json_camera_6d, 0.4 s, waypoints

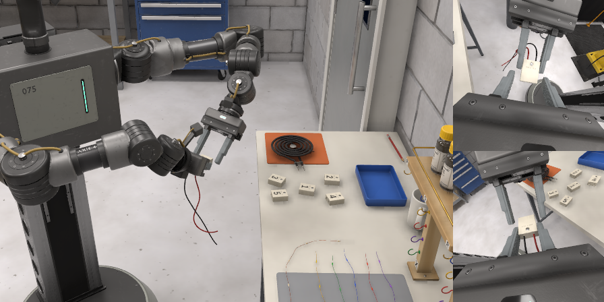R -69 31 1435, 36 10 93, 86 35 -38, 35. L -49 11 1460, -44 88 -19, -86 -35 37, 56. Camera 952, 0 -85 -52
{"right": {"position": [-0.069, 0.031, 1.435], "rotation": [0.361, -0.932, -0.039, 0.859, 0.348, -0.375], "gripper": 0.035}, "left": {"position": [-0.049, 0.011, 1.460], "rotation": [-0.262, -0.326, -0.908, -0.860, -0.348, 0.373], "gripper": 0.056}}

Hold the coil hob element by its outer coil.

{"right": {"position": [-0.069, 0.031, 1.435], "rotation": [0.360, -0.932, -0.040, 0.859, 0.348, -0.376], "gripper": 0.017}, "left": {"position": [-0.023, -0.026, 1.476], "rotation": [-0.194, -0.345, -0.919, -0.882, -0.350, 0.317], "gripper": 0.056}}
